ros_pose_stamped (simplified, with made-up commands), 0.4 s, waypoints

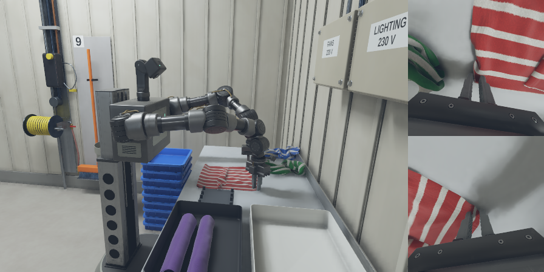R 635 -78 13, 0 0 -100, 75 -66 0, 18. L 605 174 21, 0 0 -100, -100 -3 0, 15. Base. Camera 580 -1249 558, -17 95 -25, 98 17 1
right_pose: {position: {x: 0.6345, y: -0.0777, z: 0.0135}, orientation: {x: -0.912, y: -0.411, z: 0.000, w: 0.001}}
right_gripper: {position: 0.0175}
left_pose: {position: {x: 0.6055, y: 0.1737, z: 0.0211}, orientation: {x: -0.717, y: 0.698, z: -0.002, w: 0.001}}
left_gripper: {position: 0.0146}
base: {forward: 0.0000, left: 0.0000, turn_left: 0.000}

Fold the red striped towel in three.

right_pose: {position: {x: 0.6344, y: -0.0783, z: 0.0108}, orientation: {x: -0.912, y: -0.411, z: -0.002, w: 0.001}}
right_gripper: {position: 0.0120}
left_pose: {position: {x: 0.6057, y: 0.1735, z: 0.0210}, orientation: {x: -0.716, y: 0.698, z: 0.000, w: 0.000}}
left_gripper: {position: 0.0086}
